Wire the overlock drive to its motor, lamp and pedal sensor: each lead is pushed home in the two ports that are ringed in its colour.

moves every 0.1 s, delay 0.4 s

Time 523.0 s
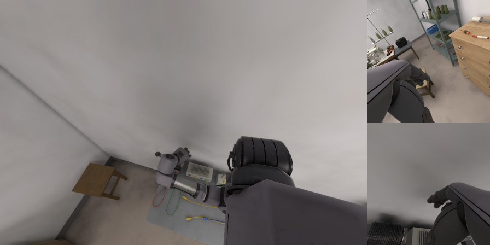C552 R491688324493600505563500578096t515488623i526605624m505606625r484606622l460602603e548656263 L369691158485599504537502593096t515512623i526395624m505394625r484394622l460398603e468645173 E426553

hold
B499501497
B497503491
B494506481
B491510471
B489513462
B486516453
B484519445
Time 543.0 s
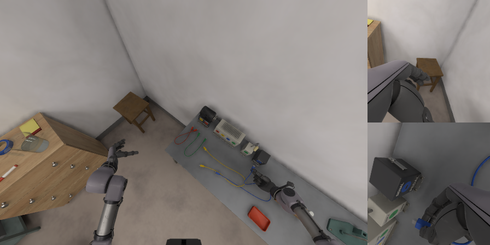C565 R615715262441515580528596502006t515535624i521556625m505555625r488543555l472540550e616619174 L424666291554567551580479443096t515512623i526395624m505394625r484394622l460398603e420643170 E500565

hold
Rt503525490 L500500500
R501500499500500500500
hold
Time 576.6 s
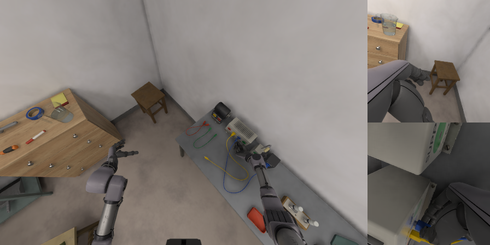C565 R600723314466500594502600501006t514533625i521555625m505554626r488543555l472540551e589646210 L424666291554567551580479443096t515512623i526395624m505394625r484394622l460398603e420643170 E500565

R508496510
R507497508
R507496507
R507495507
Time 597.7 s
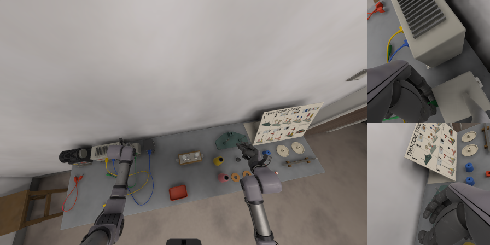C565 R576663291447543573580553527022t515528624i522566625m505565625r489540566l473538559e575642169 L411720287551584516579446530004t512465624i521446626m505445626r488458556l472461551e425651208 E500565

hold
hold
Lt506465484i498521491m500518490r500499500l500499500
Lt507462481i498523490m500520489
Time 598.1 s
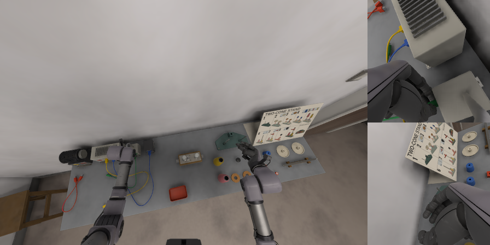C565 R576663292447543573580553527022t515528624i522566625m505565625r489540566l473538559e575643169 L411721287551584517579446529005t513465624i521446626m505445626r488458556l472461551e425651207 E500565

Lt507463482i498521491m500519489
L501500502t505471488i499514494m500512493r500501502l500501502
L501500503t503491497i500499498m500499497r500503506l500501504
Lt502505500i501490499m500490499r500501507l501502508
L501500502t502506500i501488499m500489500r500501506
L501499501499500501500t502507500i501489499m500490500r500501505
L502498501i500495500m500496501
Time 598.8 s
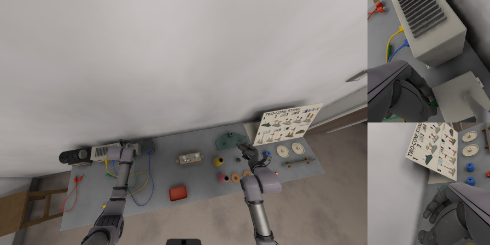C565 R576663292447543573580553527022t515528624i522566625m505565625r489540566l473538559e575643169 L411721287551584517579446529005t513466624i521446626m505446626r488457556l472460551e425651206 E500565

L499494498t500501500i500499500
L495488494i500501500
L493483486502498501500i500501500m500501500
L494480479507495502500
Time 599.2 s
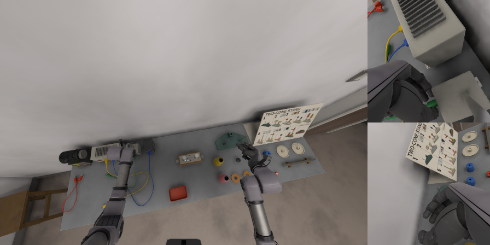C565 R576663292447543573580553527022t515528624i522566625m505565625r489540566l473538559e575643169 L412720287551584517579446529021t515471624i522435625m505435625r489459564l473462559e425651206 E500565

L499482473511493502500
L503484472514491502500
L505488477512492502500
L504492484508495501500
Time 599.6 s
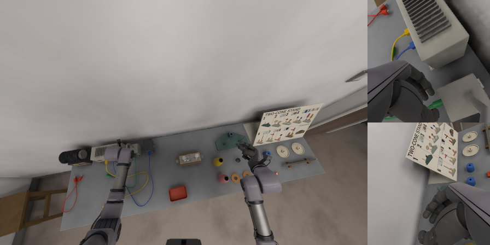C565 R576663292447543573580553527022t515528624i522566625m505565625r489540566l473538559e575643169 L410716285550584519579446529023t515472624i522434625m505434626r489460566l473462559e423651202 E500565

L502496493505498500500
hold
hold
hold
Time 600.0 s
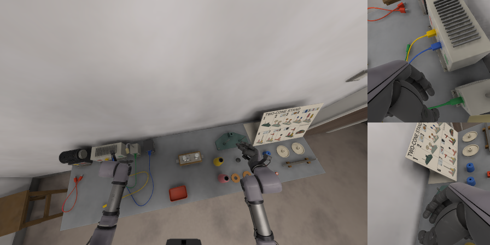C565 R576663292447543573580553527022t515528624i522566625m505565625r489540566l473538559e575643169 L410709274544581538577444529023t515472624i522434625m505435625r489460566l473462559e421647182 E500565

L493500502497496502500t500503500i500497500m500497500
L485500505495492503500
L475499510492487505500m500497500
L468500511489483507500
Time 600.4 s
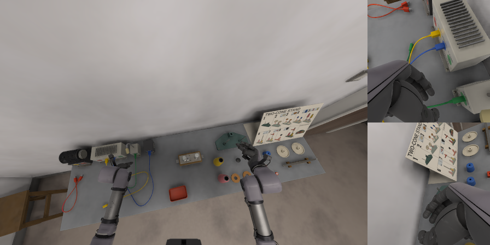C565 R576663292447543573580553527022t515528624i522566625m505565625r489540566l473538559e575643169 L411708273544579543577443528023t515472624i522434625m505435625r489460566l473462559e420646178 E500565

L463500512487480508500
L462500510486478509500
L463500505485478510500
L468501499483479510500
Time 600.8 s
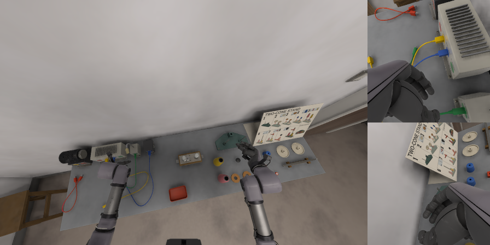C565 R576663292447543573581553527022t515528624i522566625m505565625r489540566l473538559e575643169 L405708275536584541575448540028t515475624i522432625m505432625r489460566l473462559e419647184 E500565

L475504493482480510500
L480508488481480510500
L485516484479481509500
L490521482479483508500
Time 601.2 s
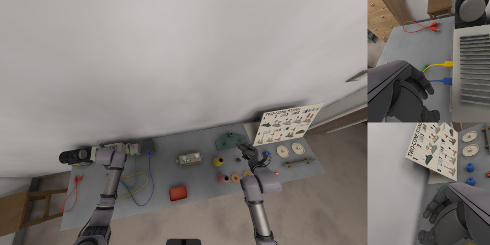C565 R576663292447543573581553527022t515528624i522566625m505565625r489540566l473538559e575643169 L388708278513594531564468570029t515475624i522431625m505431625r489460566l473462559e415649201 E500565

L493523483481486508500
L495523484483488507500
L501500500500500500500
hold
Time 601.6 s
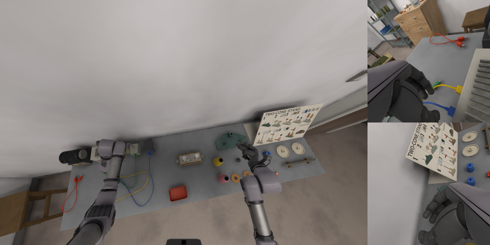C565 R576663292447543573581553527022t515528624i522566625m505565625r489540566l473538559e575643169 L378712273494600505543498590029t515475624i522431625m505431625r489460566l473462559e417648218 E500565

R501499500 L501500501
hold
hold
L498499492501499499500t500499500m500501500
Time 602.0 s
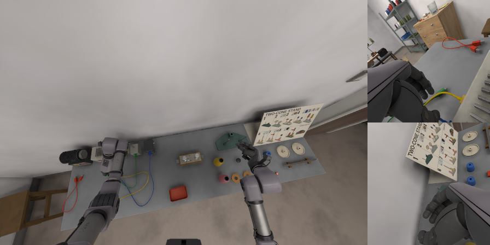C565 R576663292447543573580553527022t515528624i522566625m505565625r489540566l473538559e575643169 L376716269489599492533512594029t515475624i522431625m505431625r489460566l473462559e419647226 E500565

L494498483502498499500
L489498475503496500500t501494499i500502500m500503499r500500499
L488501472504496500500t500499500i500500501m500501500r500500501
L488506471504496499500t500498500i500501500m500502500r500499500
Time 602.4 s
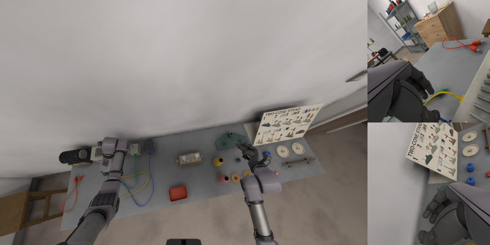C565 R576663292447543573580553527022t515528624i522566625m505565625r489540566l473538559e575643169 L376716270489599492533512594029t515475624i522431625m505431625r489460566l473462559e419647226 E500565

L489510472503496499500t500493499i500504499m500504499r500500498l500500499
L491509478503496499500t500501501i500501500m500499500r500499500l500500501
L493508484502497499500m500499500r500500501
L496504492t500505501l500500501
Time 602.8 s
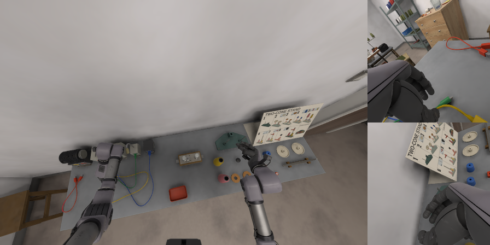C565 R576663292447543573580553527022t515528624i522566625m505565625r489540566l473538559e575643169 L372716261489599495528507596024t515472624i522432625m505433625r489460565l473462559e413647215 E500565

hold
hold
L500500500
L500502500
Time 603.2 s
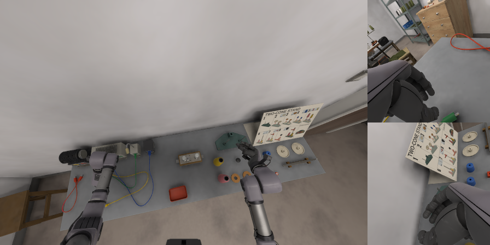C565 R576663292447543573580553527022t515528624i522566625m505565625r489540566l473538559e575643169 L368719251491600499523503597023t515471624i522433625m505434625r489459566l473462560e407646205 E500565

L500508500
L501514502
L502516506
L503514511
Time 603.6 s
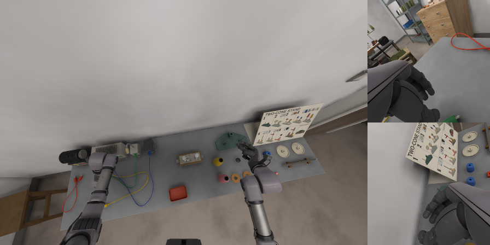C565 R576663292447543573580553527022t515528624i522566625m505565625r489540566l473538559e575643169 L368720250491600499523503597025t515473625i522433626m505433625r489460566l473462560e407646205 E500565

L503510515
L503508515
L502510509
L501512503
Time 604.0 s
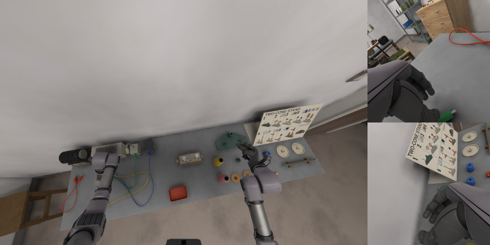C565 R576663292447543573581553527022t515528624i522566625m505565625r489540566l473538559e575643169 L368725252491600499523503597025t515473625i522433626m505433625r489460566l473462560e409647209 E500565

hold
L501503500
hold
hold
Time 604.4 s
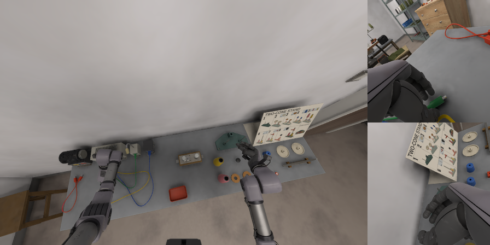C565 R576663292447543573581553527022t515528624i522566625m505565625r489540566l473538559e575643169 L369730257491600499523503597025t515473625i522433626m505433625r489460566l473462560e413647217 E500565

L500502498t500499500i500503500m500501500
Lt500495500i499506500m500504500
L500502498500501500500
Li499506499m500504500
Lt501495500i499506500m500505500
Lt500494500i499506500
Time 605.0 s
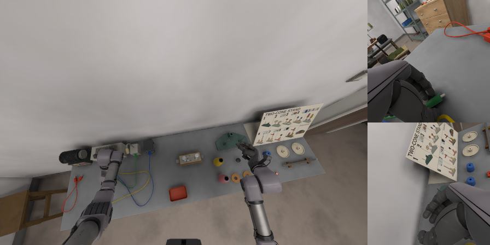C565 R576663292447543573580553527022t515528624i522566625m505565625r489540566l473538559e575643169 L369731257491600499523503597023t515472624i522434626m505434625r489460566l473462560e414647218 E500565

Li500505500m500505500
Lt500493499i499507499m500505500
Lt501497499i500501499m500505500
Lm500505500
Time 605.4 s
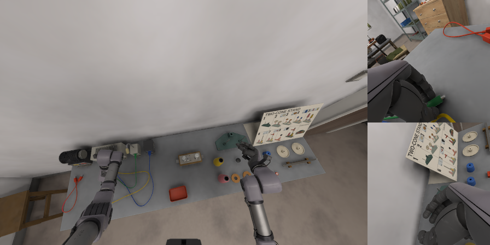C565 R576663292447543573580553527022t515528624i522566625m505565625r489540566l473538559e575643169 L369730257491600500524502597014t515469625i521441626m505440625r489460566l473462560e413647217 E500565

Lt501494499i500503500m500501500
Lt502480494i499510497m500506497r500500498l500500498
Lt504466487i499517494m500511493r500500497
Lt506458480i498521490m500517490l500500497
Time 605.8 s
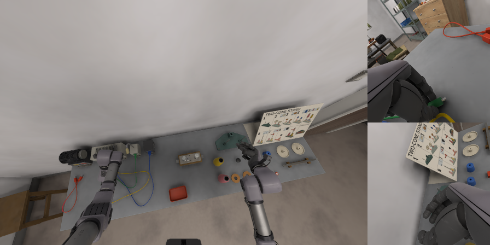C565 R576663292447543573580553527022t515528624i522566625m505565625r489540566l473538559e575643169 L369730257491600500524502597010t514469625i521444626m505445625r489460566l473462560e413647217 E500565

Lr500500497
Lt506460480i498521490r500500497l500500498
L501501497i498522490l500500498
L501494497499502500500r500500497l500500498
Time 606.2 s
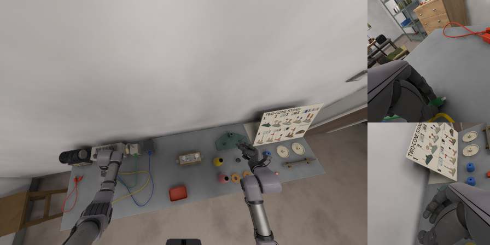C565 R576663292447543573580553527022t515528624i522566625m505565625r489540566l473538559e575643169 L369730257491600500524502597006t514467625i521445626m505446625r489460564l473462558e413647217 E500565

L501484497500505499500
L501470500501510499500t507460480m500517490r500499497l500499498
L503462502501514498500
L510467507502521497500
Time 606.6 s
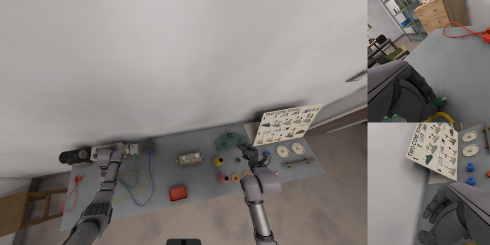C565 R576663292447543573580553527022t515528624i522566625m505565625r489540566l473538559e575643169 L369730257491600500524502597005t513465625i521445626m505446625r489460561l473462556e413647217 E500565

L517479511503527496500i498523490m500518490r500499498l500499498
L522491513503530496500
L523498514503530497500
L523502516504529496500
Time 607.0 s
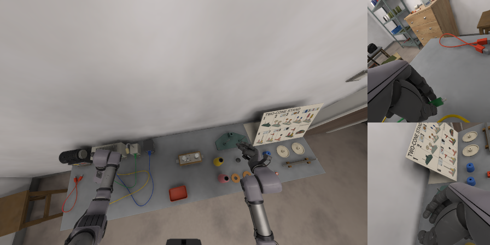C565 R576663292447543573580553527022t515528624i522566625m505565625r489540566l473538559e575643169 L371717257493600502540500591005t513465625i521445626m505446625r488459558l473461553e411647207 E500565

L523504517504529496500
L520507519503529496500
L517510521503527497500
L508513521503518498500
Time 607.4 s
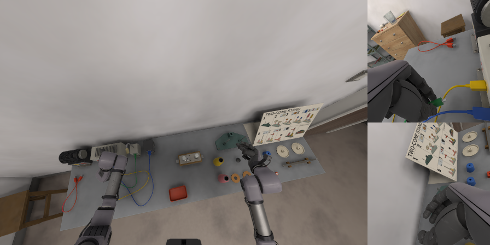C565 R576663292447543573581553527022t515528624i522566625m505565625r489540566l473538559e575643169 L380714263501600508575494566005t513465625i521446627m505446626r488458556l472460552e416649198 E500565

L501514521502511498500
L497509519501505499500
L497503515
L498500508
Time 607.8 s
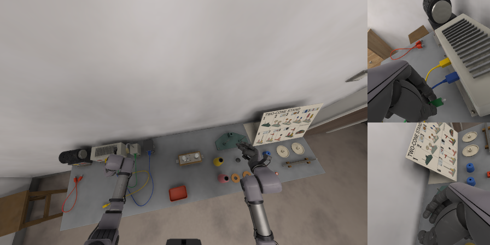C565 R576663292447543573581553527022t515528624i522566625m505565625r489540566l473538559e575643169 L388717272510599510594487531005t513465625i521446627m505445626r488458556l472460552e423650195 E500565

L499500502500500500500
hold
hold
L501500498500496500500
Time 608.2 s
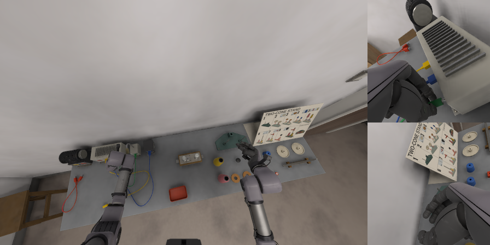C565 R576663292447543573581553527022t515528624i522566625m505565625r489540566l473538559e575643169 L388720279512599510596486524005t513465625i521446627m505445626r488458556l472460552e424651201 E500565

L501500496499493500500
L501500500499493500500
L499499505500496500500
L499499505500498500500
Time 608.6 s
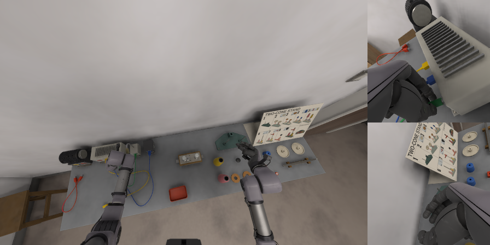C565 R576663292447543573580553527022t515528624i522566625m505565625r489540566l473538559e575643169 L387720279512599510596486525005t513465625i521446627m505445626r488458556l472460552e424651202 E500565

hold
hold
hold
L499500502
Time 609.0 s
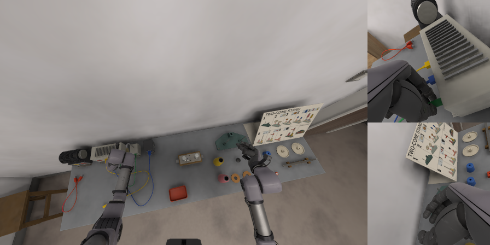C565 R576663292447543573581553527022t515528624i522566625m505565625r489540566l473538559e575643169 L388720279511599511593486533005t513465625i521446627m505445626r488458556l472460552e424651204 E500565

L498500505
L498499507
L499499507
hold
L500498506
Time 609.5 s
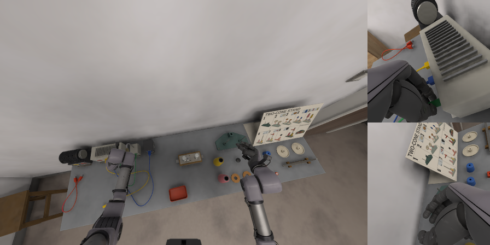C565 R576663292447543573581553527022t515528624i522566625m505565625r489540566l473538559e575643169 L387720280511599511593486533005t513465625i521446627m505445626r488458556l472460552e424651205 E500565

hold
hold
L501498507
L501498511
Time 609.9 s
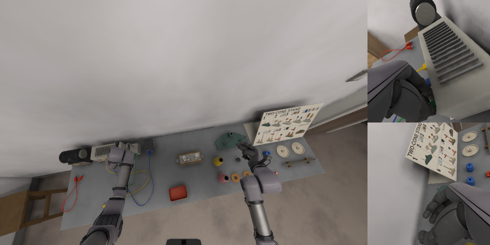C565 R576663292447543573581553527022t515528624i522566625m505565625r489540566l473538559e575643169 L387720281511599510593486533004t511465624i521446627m505445626r488458556l472460552e424651207 E500565

L501497514
L502497515
L502498512
hold
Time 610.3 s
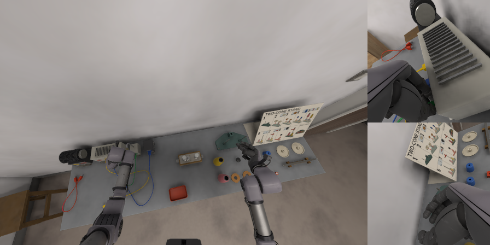C565 R576663292447543573580553527022t515528624i522566625m505565625r489540566l473538559e575643169 L387720282511599510593486533004t511465624i521446627m505445626r488458556l472460552e424651208 E500565

L500498511
L499497511
L500495511
L501494512
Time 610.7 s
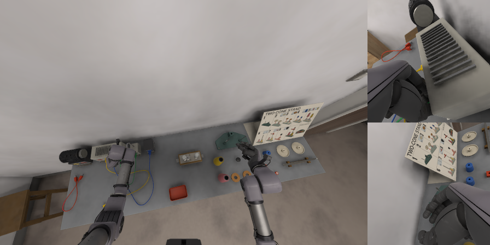C565 R576663291447543573580553527022t515528624i522566625m505565625r489540566l473538559e575642169 L387720283511599509593487534004t512464624i521445627m505444626r488458556l472460552e425651210 E500565

L502496512
L502497511t508461480i498525489m500521488r500499499l500499499
L501499507
L499500503
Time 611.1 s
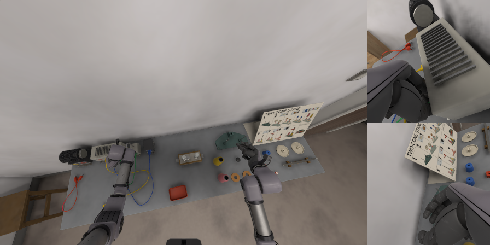C565 R576663291447543573580553527022t515528624i522566625m505565625r489540566l473538559e575642169 L387720283511599509593486534004t512464624i521445627m505444626r488458556l472460552e425651210 E500565

L499500500
L499501499
L499501499
hold
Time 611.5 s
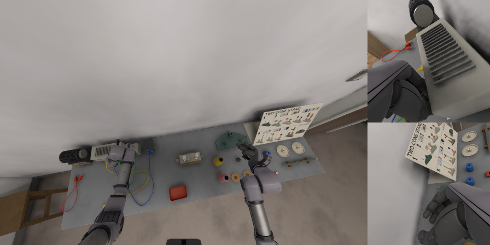C565 R576663291447543573580553527022t515528624i522566625m505565625r489540566l473538559e575643169 L387720283511599509593486534004t512464624i521445627m505444626r488457555l472460551e425651210 E500565

hold
L500501501t507463482i498521490m500518489r500500501l500501501
L500500502t505480492i499508497m500507495r500502505l500502503
Lt504500498i501494498m500494498r501504507l501503506
L501500501t503508500m500490499r500502507l500501505
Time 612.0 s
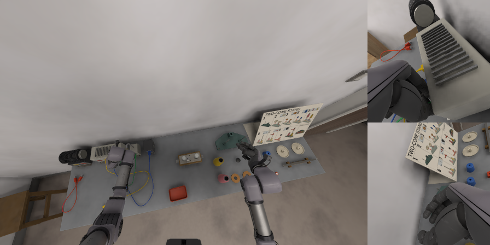C565 R576663292447543573581553527022t515528624i522566625m505565625r489540566l473538559e575643169 L387720282511599511593486533004t512464625i521445627m505445626r488457555l472459551e424651207 E500565

L501500501t503508500i501491498m500490500r500501506l500501505
L501499501t502508500i501490499r500500504l500500504
L501493498t500503500i501494500m500498500
L500486494t499500500i500499501m500501500l500500501
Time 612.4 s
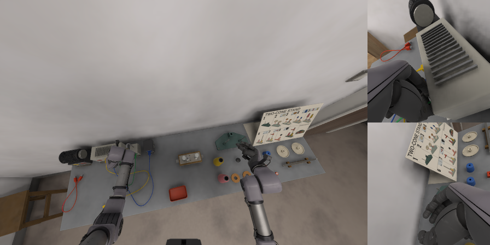C565 R576663292447543573581553527022t515528624i522566625m505565625r489540566l473538559e575643169 L387720283511599510593486533007t513465624i521444627m505443625r488459560l473462554e424651208 E500565

L500481487503500501500t500499501
L501479481508499501500t500499500
L504483474512498502500
L504486472515498503500
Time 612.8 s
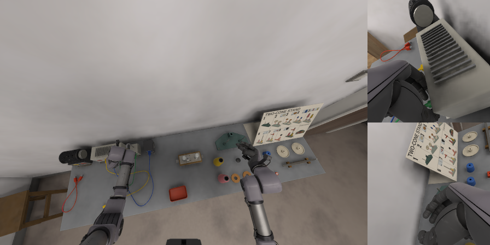C565 R576663292447543573581553527022t515528624i522566625m505565625r489540566l473538559e575643169 L387719283511599511593486533025t515473624i522433625m505433625r489460566l473462559e424651207 E500565

L504490477514498502500
L503494485510499501500
L502497494
L501499498502500500500
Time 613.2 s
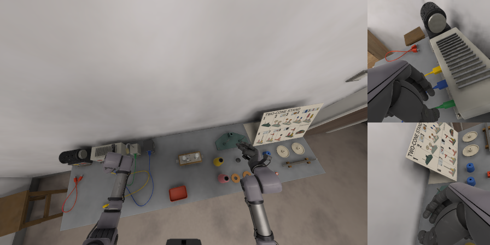C565 R576663292447543573580553527022t515528624i522566625m505565625r489540566l473538559e575643169 L388711275509597521593484533022t515472624i522435626m505435625r489460566l473462559e422650193 E500565

L500500500
hold
hold
B497505498
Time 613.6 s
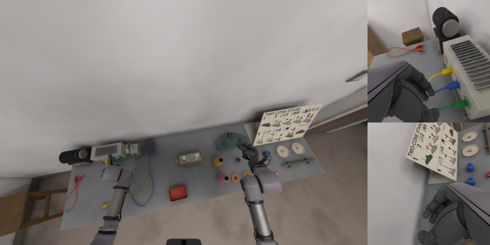C565 R576663292447543573580553527022t515528624i522566625m505565625r489540566l473538559e575643169 L389708269507593535593481532022t515472624i522435626m505435625r489460566l473462559e421647180 E500565

B493515495
B488526491
B484537488
B480546485
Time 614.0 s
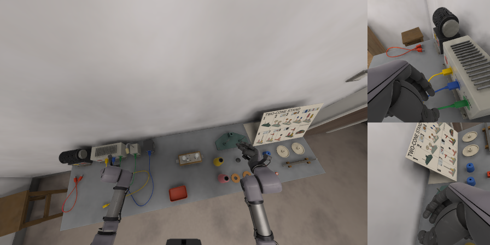C565 R576663292447543573581553527022t515528624i522566625m505565625r489540566l473538559e575643169 L389707269507593536593481532022t515472624i522435626m505435625r489460566l473462559e421646179 E500565

B477553482
B475557480
B473560480
B473561480
